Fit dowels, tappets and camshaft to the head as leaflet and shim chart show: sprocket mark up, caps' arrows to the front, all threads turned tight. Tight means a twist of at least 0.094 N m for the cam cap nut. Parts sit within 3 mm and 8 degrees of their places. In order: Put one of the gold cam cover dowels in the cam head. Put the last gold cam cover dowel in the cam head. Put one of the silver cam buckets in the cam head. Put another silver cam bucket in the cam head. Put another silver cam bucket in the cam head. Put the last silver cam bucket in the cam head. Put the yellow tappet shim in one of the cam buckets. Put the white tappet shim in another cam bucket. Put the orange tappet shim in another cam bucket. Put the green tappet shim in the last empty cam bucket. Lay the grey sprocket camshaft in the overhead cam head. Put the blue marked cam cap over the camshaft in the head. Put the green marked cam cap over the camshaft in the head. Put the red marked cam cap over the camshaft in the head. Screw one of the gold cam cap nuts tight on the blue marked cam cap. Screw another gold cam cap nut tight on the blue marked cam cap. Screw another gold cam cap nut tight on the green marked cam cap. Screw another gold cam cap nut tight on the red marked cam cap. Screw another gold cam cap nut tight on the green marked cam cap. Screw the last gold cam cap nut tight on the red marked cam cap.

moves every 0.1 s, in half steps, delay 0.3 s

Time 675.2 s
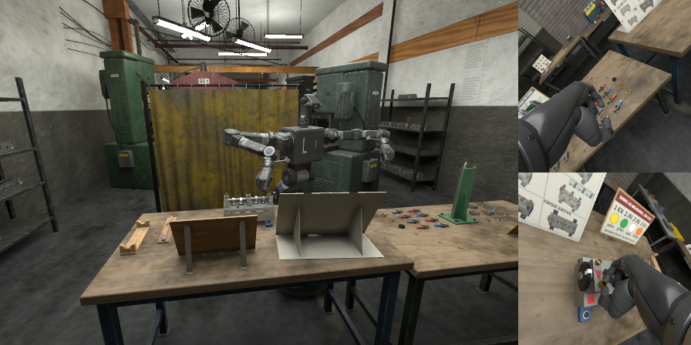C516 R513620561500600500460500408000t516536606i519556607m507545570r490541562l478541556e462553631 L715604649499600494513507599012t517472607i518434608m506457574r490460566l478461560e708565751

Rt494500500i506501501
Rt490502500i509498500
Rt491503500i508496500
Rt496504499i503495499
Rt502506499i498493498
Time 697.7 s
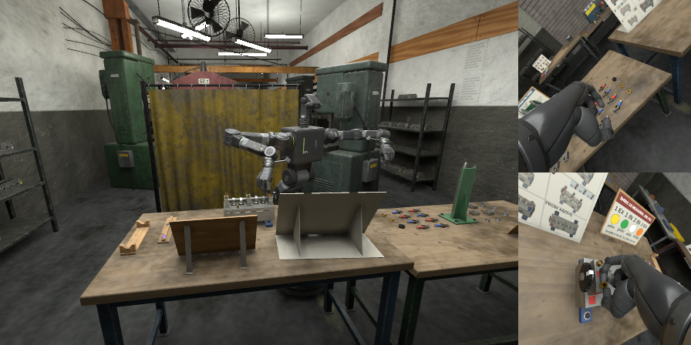C516 R514620560500600499461499408000t511537607i526555608m507545570r490541562l478541556e463553631 L716604649499600494513506599012t517472607i518434608m506457574r490460566l478461560e708565751

Rt507506496i496494496
Rt507507496i497494496
hold
Rt505508496
Rt503499499i499503500
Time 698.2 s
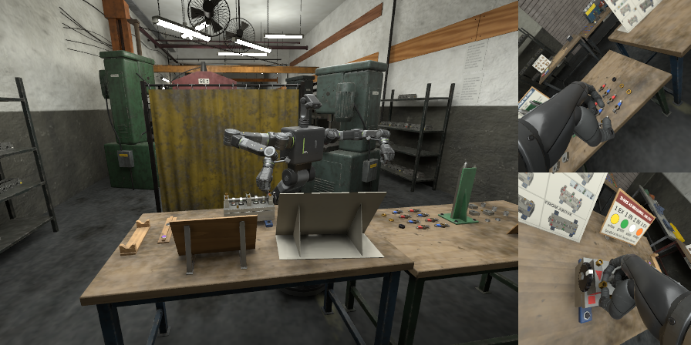C516 R514620561500600499461499408001t515535606i520556608m507545570r490541562l478541556e463553631 L715604649499600494513507599012t517472607i518434608m506457574r490460566l478461560e708565751

Rt502497499i498506500
Ri499506500
Rt498499500i503503500
Rt493500500i507500500
Rt490502500i509497500
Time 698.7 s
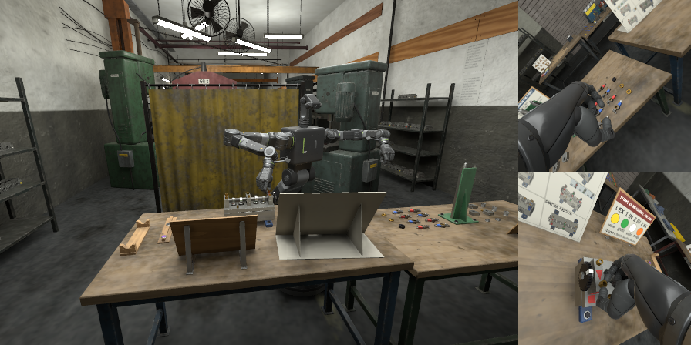C516 R514620561500600499461500408006t518532606i518561607m507545570r490541562l478541556e463553631 L716604649499600494513507599012t517472607i518434608m506457574r490460566l478461560e708565751

Rt492503500i506496500
Rt497504500i502495500
Rt503507499i497493498
Rt506509498i495491497
Rt507506498
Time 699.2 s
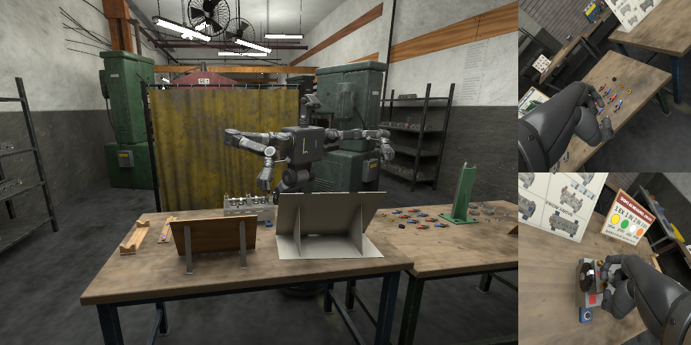C516 R514620560500600499461499408003t508534606i528558608m507545570r490541562l478541556e463553631 L716604649499600494513507599012t517472607i518434608m506457574r490460566l478461560e708565751

hold
R501502498i496494496
Rt506506497
Rt507506497i496494496
Rt507506496i496494496
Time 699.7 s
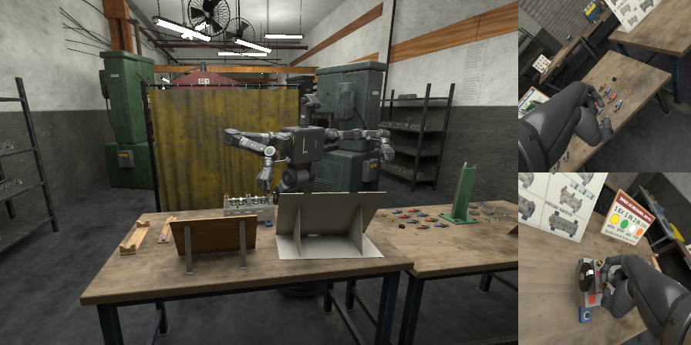C516 R514620561500600499461499408000t511536607i526556608m507545570r490541562l478541556e463553631 L716604649499600494513507599012t517472607i518434608m506457574r490460566l478461560e708565751

Rt507507496
Ri497493496
Rt506508496
Rt503500499i499501500
Rt503499499i500504500
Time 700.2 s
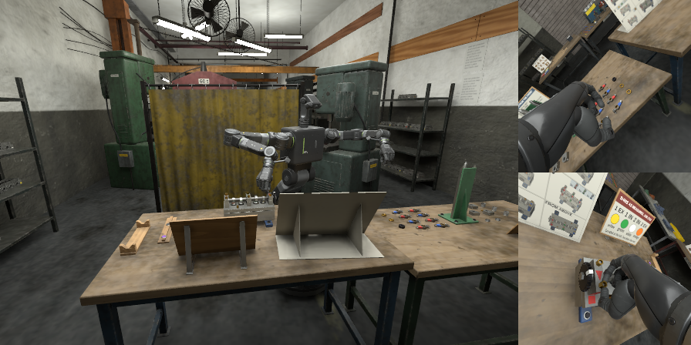C516 R514620561500600499461499408002t516534607i519557608m507545570r490541562l478541556e463553631 L716604649499600494513507599012t517472607i518434608m506457574r490460566l478461560e708565751

Rt502498499i499506500
Rt499498500i501504500
Rt495500500i506501500
Rt491501500i509498500
Rt490502500i508496500
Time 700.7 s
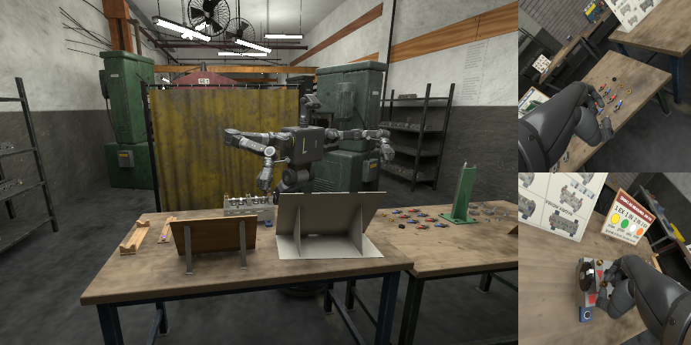C516 R514621561500600499461500408007t518532606i518562608m507545570r490541562l478541556e463553631 L716604649499600494513507599012t517472607i518434608m506457574r490460566l478461560e708565751

Rt495503499i504495499
Rt501506499i499493499
Rt505509498i495492497
Rt506509498i495492497
Rt506506498i496494497
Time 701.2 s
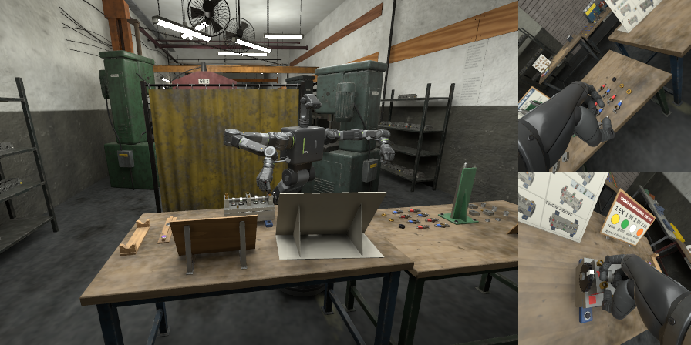C516 R514620560500600499461499408000t509535606i528556607m507545570r490541562l478541556e463553631 L716604649499600494513507599012t517472607i518434608m506457574r490460566l478461560e708565751

hold
Rt507505497i496494496
Ri496494495
Rt507506496i495494495
Rt507507496
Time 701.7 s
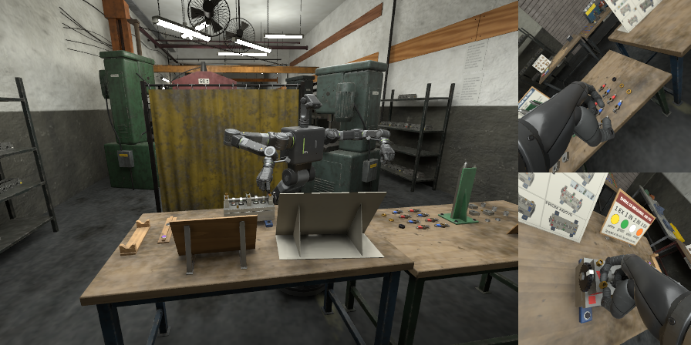C516 R514620561500600499461499408000t511536607i525556609m507545570r490541562l478541556e463553631 L716604649499600494513507599012t517472607i518434608m506457574r490460566l478461560e708565751

Rt507507496
Ri500493497
Rt505508496
Rt503499499i499503500
Rt502498499i498506500
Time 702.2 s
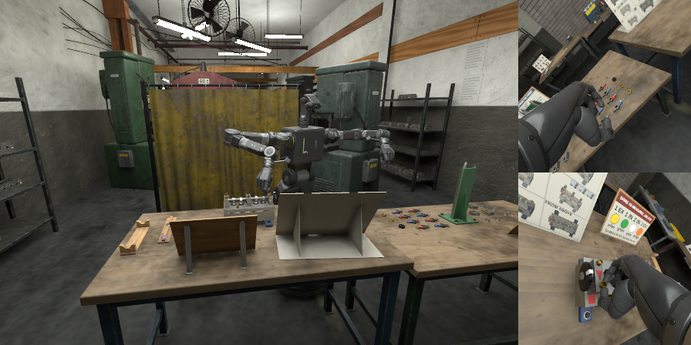C516 R514621561500600499461499408002t517534607i519556607m507545570r490541562l478541556e463553631 L715604649499600494513507599012t517472607i518434608m506457574r490460566l478461560e708565751

Rt500498499i499506500
Rt497499500i504503500
Rt492501500i508499500
Rt490502500i509496500
Rt493503500
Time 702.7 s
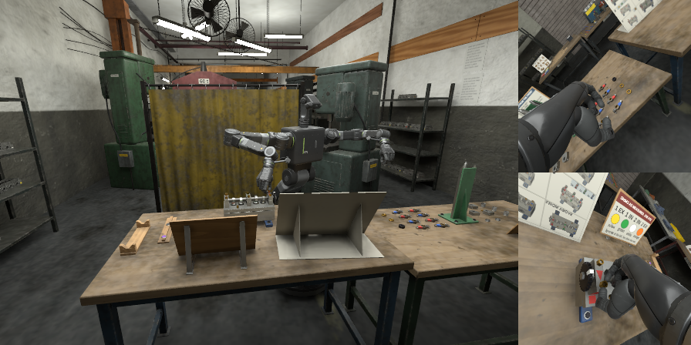C516 R514621561500600499461499408007t517532606i519562608m507545570r490541562l478541556e463553631 L716604649499600494513507599012t517472607i518434608m506457574r490460566l478461560e708565751

Rt499504499i501495499
Rt504507499i497492498
Rt506509498i495491497
Rt506506498
hold
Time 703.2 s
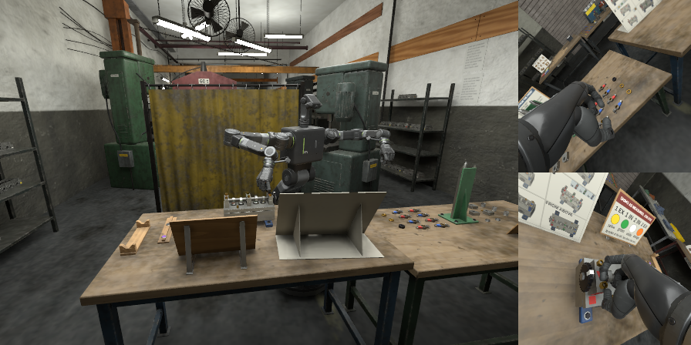C516 R514620560500600499461499408000t510536606i527555607m507545570r490541562l478541556e463553631 L716604649499600494513507599012t517472607i518434608m506457574r490460566l478461560e708565751

Rt506505497i495494496
Rt507506497
Ri495494496
Rt507507496
Ri497493496
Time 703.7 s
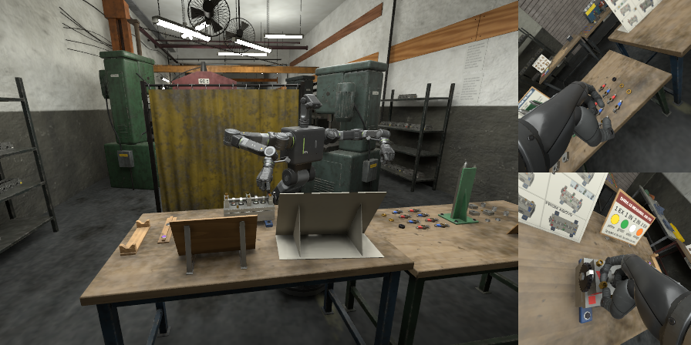C516 R514620561500600499461499408000t512535607i524556608m507545570r490541562l478541556e463553631 L716604649499600494513507599012t517472607i518434608m506457574r490460566l478461560e708565751

Rt506508496
Ri500493496
Rt503500499i500502499
Rt502499499i499505500
Rt502498499i499505500
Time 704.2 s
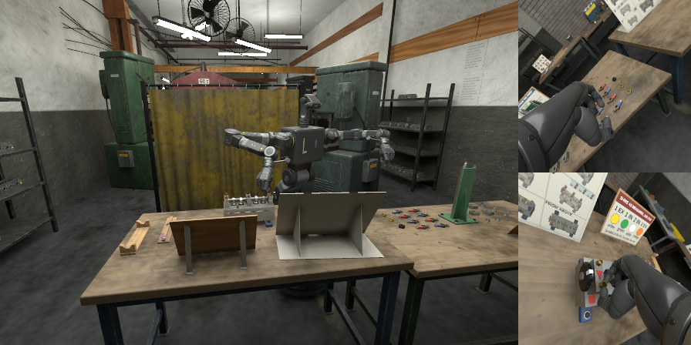C516 R514620561500600499461499408002t517534607i519557608m507545570r490541562l478541556e463553631 L716604649499600494513507599012t517472607i518434608m506457574r490460566l478461560e708565751

Rt499498499i502503500
Rt494500500i506500500
Rt490502500i509498500
Rt491503500i508497500
Rt496504499i503495499
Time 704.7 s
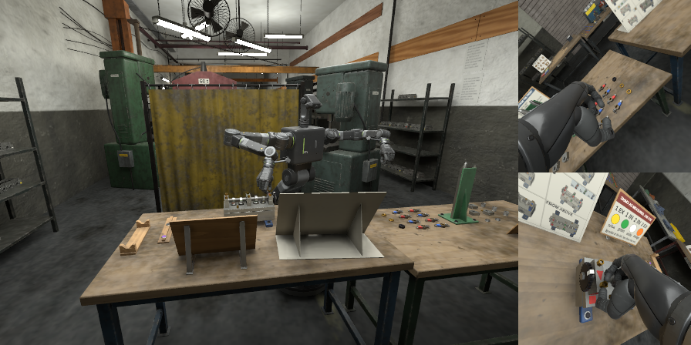C516 R514621561500600499461499408007t516531606i521562608m507545570r490541562l478541556e463553631 L716604649499600494513507599012t517472607i518434608m506457574r490460566l478461560e708565751

Rt502506499i498493498
R501500498t506509498i495491497
Rt506506498i495493497
Rt506505498
hold
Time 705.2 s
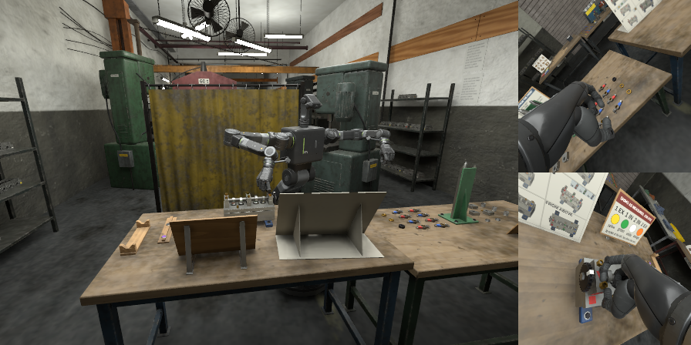C516 R514620560500600499461499408000t510537606i527555607m507545570r490541562l478541556e463553631 L716604649499600494513507599012t517472607i518434608m506457574r490460566l478461560e708565751

Rt506505497i496493496
Rt507506497
Ri496493496
Rt507507496i497493496
hold
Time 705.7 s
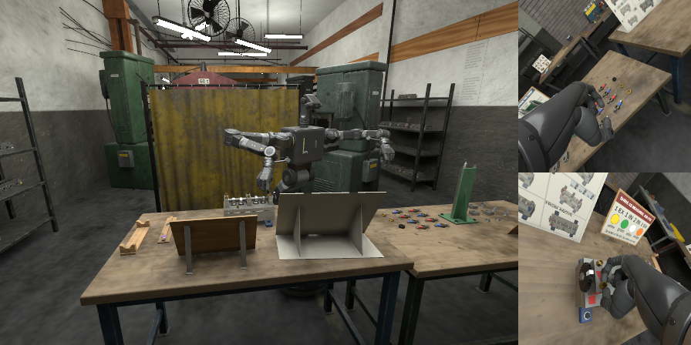C516 R514620561500600499461499408001t513535607i523557608m507545570r490541562l478541556e463553631 L716604649499600494513507599012t517472607i518434608m506457574r490460566l478461560e708565751

Rt506508496
Rt502500500i499501500
Rt502499499i499503500
Rt502498499i499505500
Rt501498499i501504499
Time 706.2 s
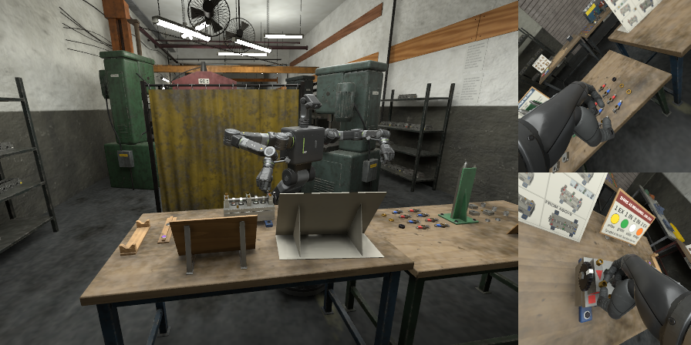C516 R514620561500600499461499408002t517534607i519557608m507545570r490541562l478541556e463553631 L716604649499600494513507599012t517472607i518434608m506457574r490460566l478461560e708565751

Rt496500500i505502500
Rt491501500i508499500
Rt490502500i509496500
Rt494503500i505495500
Rt500505499i500494499
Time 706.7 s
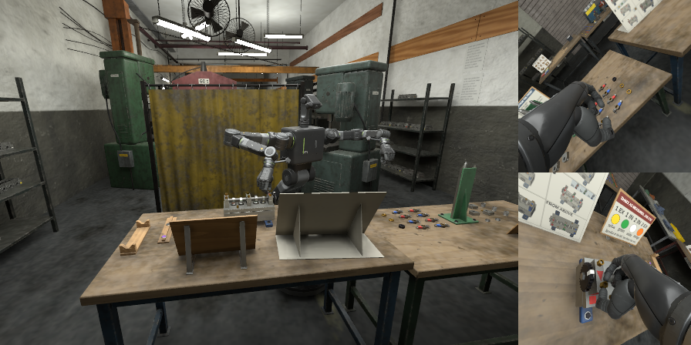C516 R514621561500600499461499408006t514532606i523562608m507545570r490541562l478541556e463553631 L716604649499600494513507599012t517472607i518434608m506457574r490460566l478461560e708565751

Rt504508498i495492497
Rt506509497i495491496
Rt506505498i496493497
Rt506505498
Rt506505497i495494496
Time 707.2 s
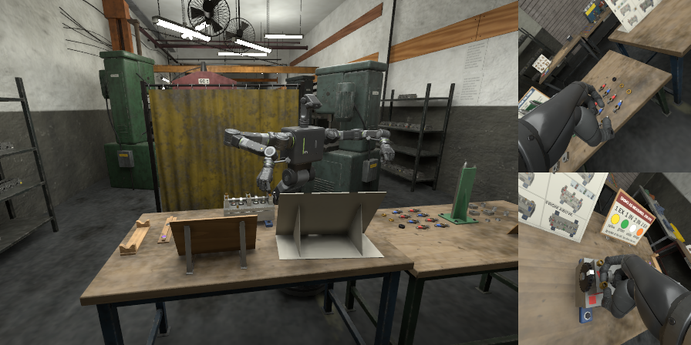C516 R514620560500600499461499408000t510537606i527555608m507545570r490541562l478541556e463553631 L716604649499600494513506599012t517472607i518434608m506457574r490460566l478461560e708565751

Rt507506497i495494496
Ri495494496
Rt507507496
Rt506507496i497493496
Rt506508496
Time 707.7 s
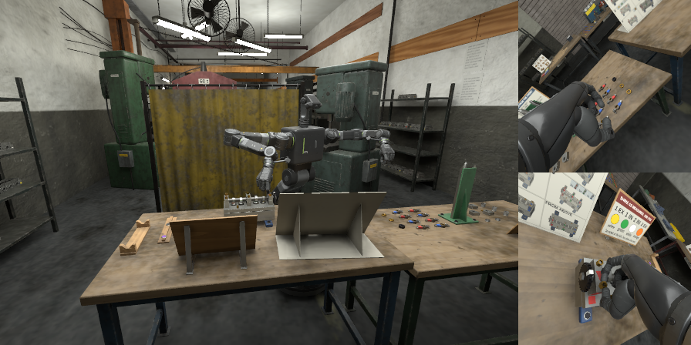C516 R514620561500600499461499408001t513535607i524556609m507545570r490541562l478541556e463553631 L716604649499600494513507599012t517472607i518434608m506457574r490460566l478461560e708565751

hold
Rt502500499i499502499
Rt502498499i499505499
Rt501498499
Rt497499499i503503500
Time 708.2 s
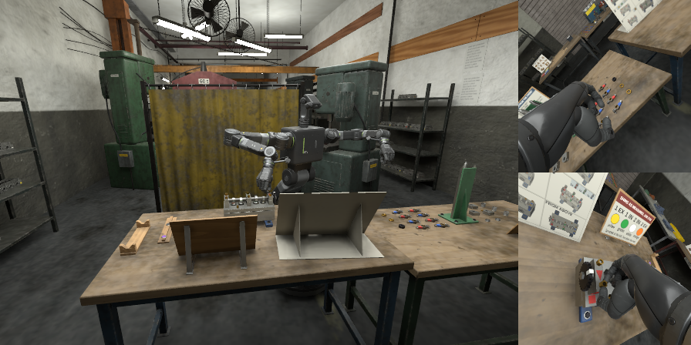C516 R514621561500600499461499408002t518534607i519557608m507545570r490541562l478541556e463553631 L716604649499600494513507599012t517472607i518434608m506457574r490460566l478461560e708565751

Rt492500500i507500500
Rt490502500i510497500
Rt492503500i507496500
Rt498504500i502495500
R501500498t503507499i497492498
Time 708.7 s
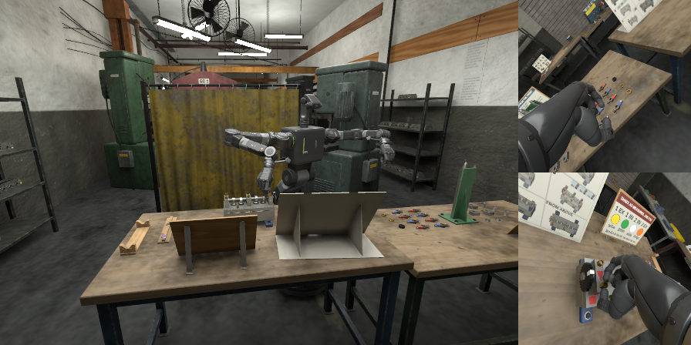C516 R514621561500600499461499408006t512532606i525561608m507545570r490541562l478541556e463553631 L716604649499600494513507599012t517472607i518434608m506457574r490460566l478461560e708565751

Rt506509498i495491497
Rt506506498i495493497
hold
Rt506505497
Rt506505497i496493496
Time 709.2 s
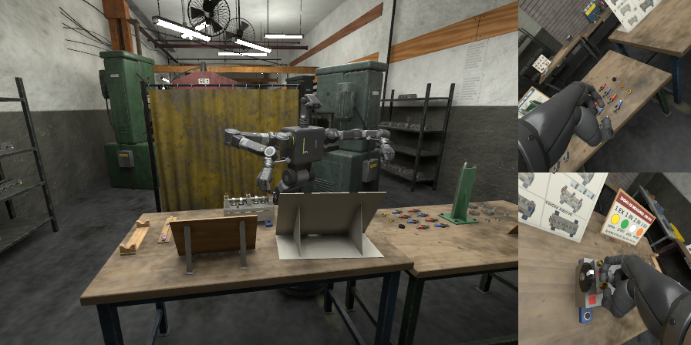C516 R514620560500600499461499408000t510537606i527555608m507545570r490541562l478541556e463553631 L716604649499600494513507599012t517472607i518434608m506457574r490460566l478461560e708565751

Rt507506497
Rt507506496i496493495
Rt507507496
Rt506508496i497493496
hold
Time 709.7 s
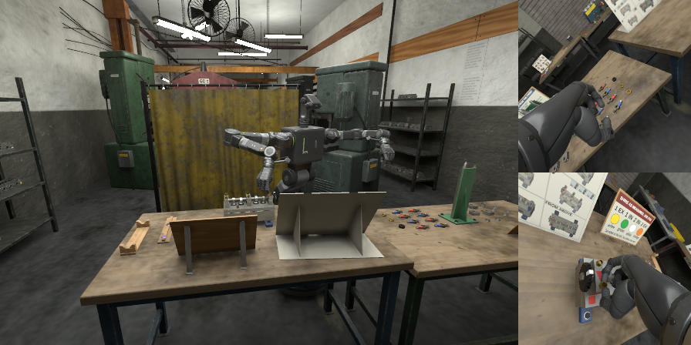C516 R514620561500600499461500408001t514535607i523557609m507545570r490541562l478541556e463553631 L716604649499600494513507599012t517472607i518434608m506457574r490460566l478461560e708565751

Rt502500499i498501499
Rt502499499i499504499
Rt502498499i499505499
Rt499498499i501503500
Rt495500500i506501500
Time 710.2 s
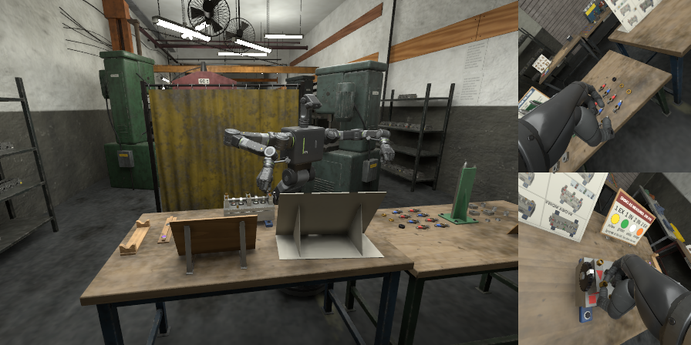C516 R514621561500600499461499408003t518534606i518558608m507545570r490541562l478541556e463553631 L716604649499600494513507599012t517472607i518434608m506457574r490460566l478461560e708565751

Rt491501500i509498500
Rt490502500i508496500
Rt495503500i504495500
Rt501506499i499493499
Rt505509498i495492497
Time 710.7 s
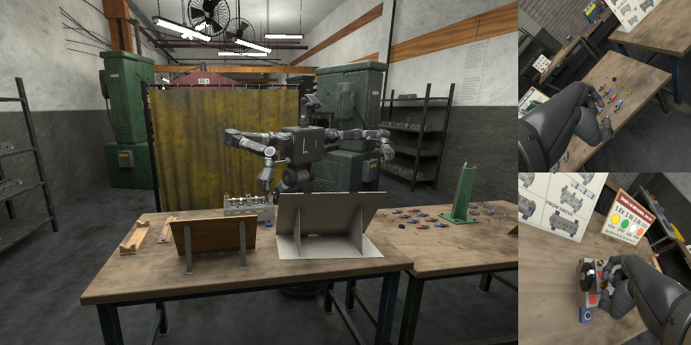C516 R514621561500600499461499408005t510533606i527560608m507545570r490541562l478541556e463553631 L716604649499600494513507599012t517472607i518434608m506457574r490460566l478461560e708565751

Rt506509498i495492497
Rt506505499
Rt506505498
Rt507505497i496494496
hold
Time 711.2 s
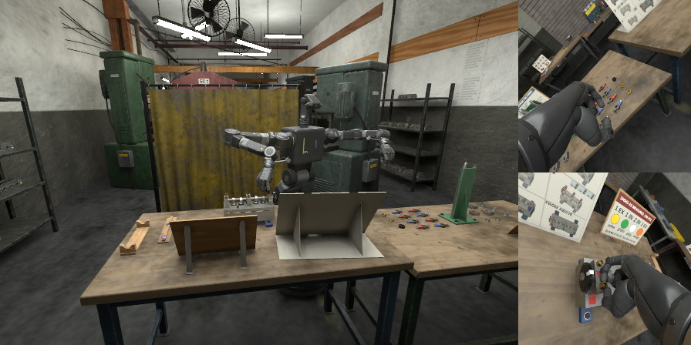C516 R514620560500600499461499408000t510538606i526555608m507545570r490541562l478541556e463553631 L716604649499600494513507599012t517472607i518434608m506457574r490460566l478461560e708565751

Rt507505496i495494495
Rt508505497
Ri497494496
hold
Rt507506497
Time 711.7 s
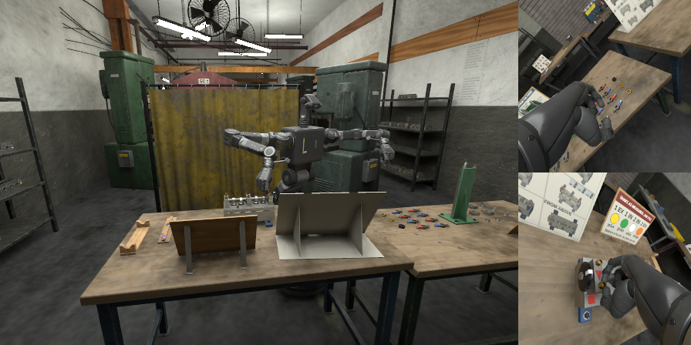C516 R513621561500600499460500408000t513537606i522556608m507545570r490541562l478541556e463553631 L715604649499600494513506599012t517472607i518434608m506457574r490460566l478461560e708565751

Rt505497500i499504501
Rt505496500i499506501
Rt503496500
Rt497499500i503503500
Rt492501500i508499500
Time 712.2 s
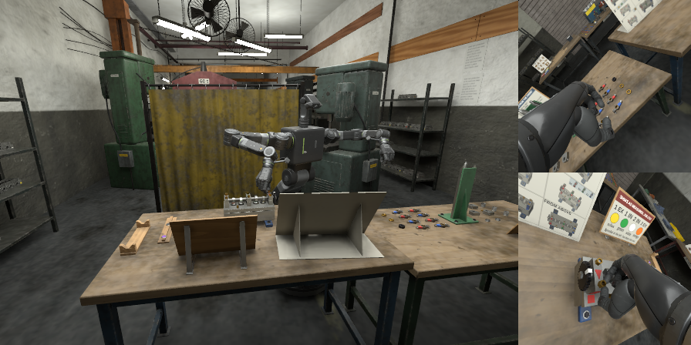C516 R514621561500600499461500408004t518533606i518559608m507545570r490541562l478541556e463553631 L715604649499600494513507599012t517472607i518434608m506457574r490460566l478461560e708565751

Rt490502500i510497500
Rt493503499i506496499
Rt499504499i501495499
Rt504507498i496492497
Rt506509498i495491497
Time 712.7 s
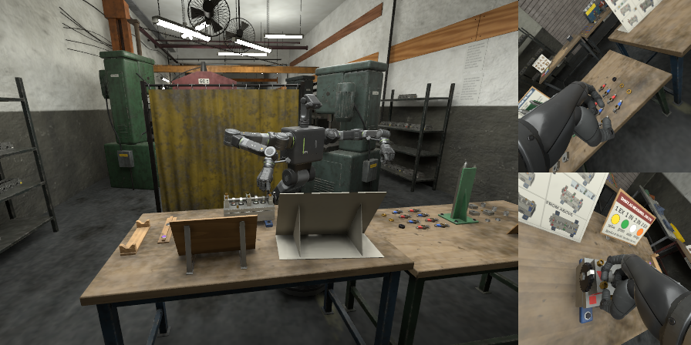C516 R514621560500600499461499408003t508533606i528559608m507545570r490541562l478541556e463553631 L716604649499600494513507599012t517472607i518434608m506457574r490460566l478461560e708565751

Rt506506498
Ri496494497
Rt506506497i495494496
Rt506506497
Rt507506497i496494496
Rt507507496i497494496
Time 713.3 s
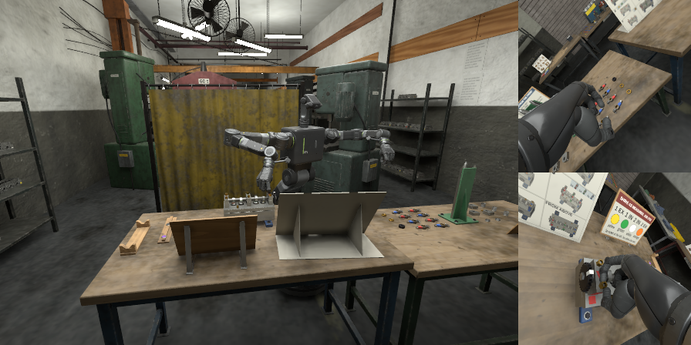C516 R514620561500600499461499408000t511536606i526555608m507545570r490541562l478541556e463553631 L716604649499600494513507599012t517472607i518434608m506457574r490460566l478461560e708565751

Rt507507496i497494496
Rt507508496
hold
Rt503500499i499501499
Rt502499499i499504500
